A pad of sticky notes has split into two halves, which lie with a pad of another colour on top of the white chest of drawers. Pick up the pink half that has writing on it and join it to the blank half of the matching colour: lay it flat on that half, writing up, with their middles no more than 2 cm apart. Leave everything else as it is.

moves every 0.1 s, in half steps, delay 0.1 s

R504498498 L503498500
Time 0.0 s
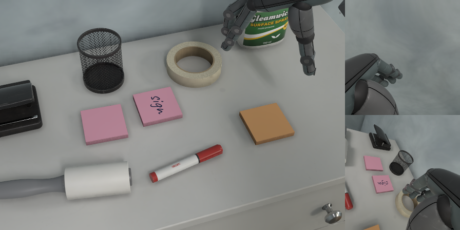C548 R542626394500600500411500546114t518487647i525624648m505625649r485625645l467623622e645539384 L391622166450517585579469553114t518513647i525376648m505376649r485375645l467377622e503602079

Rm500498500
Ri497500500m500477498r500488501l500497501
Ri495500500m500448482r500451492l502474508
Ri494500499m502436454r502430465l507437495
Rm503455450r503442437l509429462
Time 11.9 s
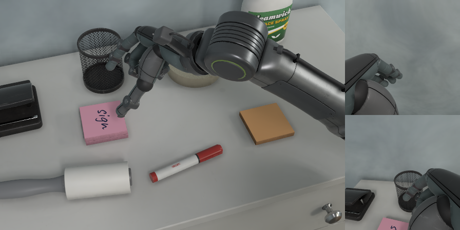C548 R483641395437576486475497597061t518501648i518609649m507552587r488549575l475546569e601639364 L390622165450517585579469553114t518513647i525376648m505376649r485375645l467377622e503602079

Rr500500502l500500502
Rr500500502
Rr500499502
hold
Rr500499501
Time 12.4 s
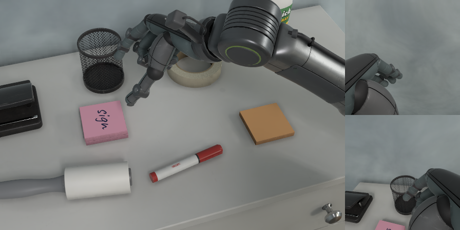C548 R485639395437577485475498597059t518503648i518609649m507552588r488549578l474546571e602638365 L390623165450517585579469553114t518513647i525376648m505376649r485375645l467377622e503602079

R506498502
hold
hold
hold
hold
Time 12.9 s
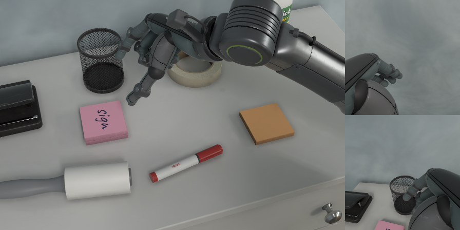C548 R485639395437576485475498597059t518503648i518609649m507552588r488548578l474546571e603638365 L390622165450517585579469553114t518513647i525376648m505376649r485375645l467377622e503602079

hold
hold
hold
hold
hold
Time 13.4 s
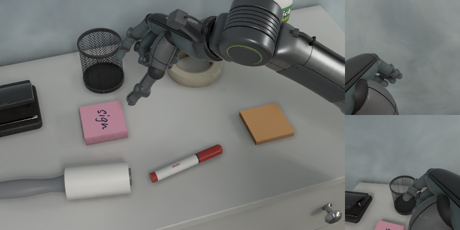C548 R485639395437577485475498597059t518503648i518609649m507552588r488548578l474546571e603638365 L390622165450517585579469553114t518513647i525376648m505376649r485375645l467377622e503602079

hold
hold
hold
hold
hold
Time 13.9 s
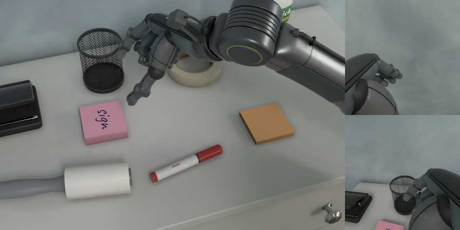C548 R485639395437577485475498597059t518503648i518609649m507552588r488548578l474546571e603638365 L390622165450517585579469553114t518513647i525376648m505376649r485375645l467377622e503602079

done
